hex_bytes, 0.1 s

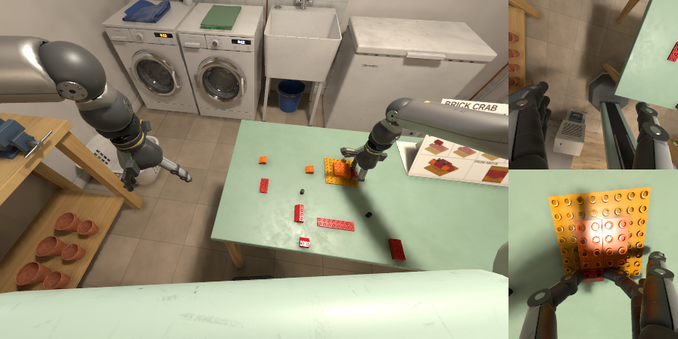R 403 680 441, -1 100 1, 15 -1 99, 25, tips 0 -22 143, 23 87 141, 0 21 145, -23 79 145. L -258 467 285, 0 100 0, 100 0 4, 126, tips 0 76 145, 23 -74 147, 0 -74 147, -23 -74 147. Base. Camera 1527, 0 83 56, 100 0 0

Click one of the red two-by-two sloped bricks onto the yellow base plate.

7FB8077F3800800800EC4800800800800800800800800800800800800800800800800800800000800800800800800800800800800800800800800800800
